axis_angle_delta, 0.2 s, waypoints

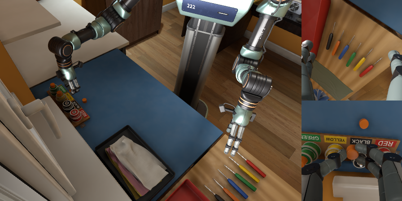R 515 -504 95, 8 -3 -100, 31 95 0, 12, tips 0 -16 145, 12 14 146, -12 13 146. L 534 235 165, 40 0 -92, -92 0 -40, 126, tips 0 75 145, 12 -74 147, -12 -74 147. Base. Camera 1006 56 837, -61 -19 -77, -36 93 5

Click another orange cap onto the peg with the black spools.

right position: 2.4 0.4 0.2; rotation: -0.09 -0.03 1.00 4.5; gripper: 0.0; thumb: 0.0 0.8 -0.3; index: 0.0 -0.5 -0.2; middle: 0.0 -0.8 -0.3
left position: 0.0 0.0 0.0; rotation: -0.94 -0.33 -0.11 0.1; thumb: 0.0 0.0 0.0; index: 0.0 0.1 -0.1; middle: 0.0 0.1 0.0
base: 0.0 0.0 0.0
